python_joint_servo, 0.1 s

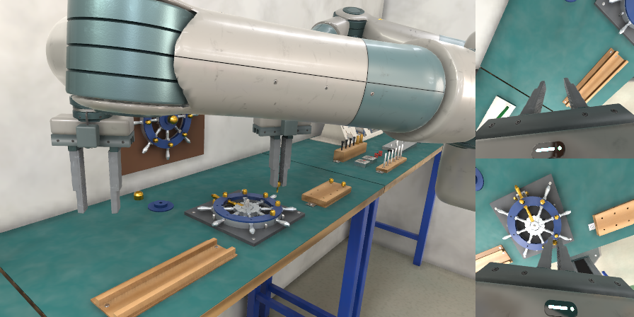R joints 106 -1 -107 105 -77 70 -52, 460 116 877, 0 -1 -100, -46 -89 1, 12. L joints 107 68 -110 95 96 -85 -17, 575 514 892, 0 0 -100, -67 -74 0, 48. Torso joints 618. Base. Camera -37 809 1186, 65 -71 -29, -73 -68 4
right.servo_j([1.857, -0.009, -1.860, 1.824, -1.351, 1.230, -0.908])
right.gripper.move(0.012)
left.servo_j([1.872, 1.191, -1.922, 1.659, 1.669, -1.485, -0.293])
left.gripper.move(0.048)
torso.move(0.618)
base.move(0.000, 0.000, 0.000)

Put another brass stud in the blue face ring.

right.servo_j([1.829, -0.162, -1.847, 1.658, -1.336, 1.240, -0.912])
right.gripper.move(0.000)
left.servo_j([1.871, 1.191, -1.922, 1.659, 1.669, -1.484, -0.293])
